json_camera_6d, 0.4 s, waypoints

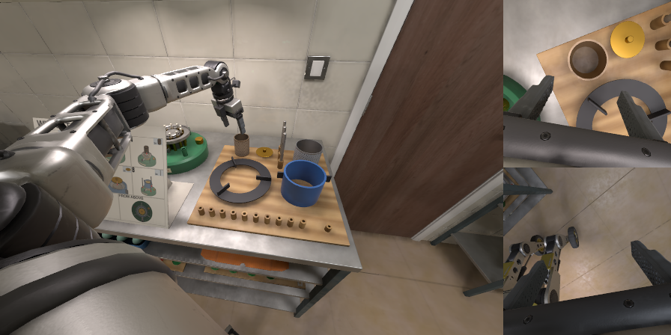R 432 276 88, 0 75 66, 84 36 -41, 110. L -70 -163 672, 18 60 78, 74 43 -51, 84. Base. Head 33 41. Camera 479, 0 -75 -66
{"right": {"position": [0.432, 0.276, 0.088], "rotation": [0.545, -0.551, 0.632, 0.839, 0.358, -0.410], "gripper": 0.110}, "left": {"position": [-0.070, -0.163, 0.672], "rotation": [0.644, -0.669, 0.371, 0.744, 0.432, -0.510], "gripper": 0.084}, "base": [0.000, 0.000, 0.000], "head": [0.576, 0.717]}

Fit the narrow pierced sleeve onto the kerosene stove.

{"right": {"position": [0.432, 0.276, 0.088], "rotation": [0.545, -0.551, 0.632, 0.839, 0.359, -0.410], "gripper": 0.110}, "left": {"position": [-0.045, -0.154, 0.721], "rotation": [0.329, -0.834, 0.443, 0.937, 0.229, -0.264], "gripper": 0.084}, "base": [0.000, 0.000, 0.000], "head": [0.575, 0.717]}
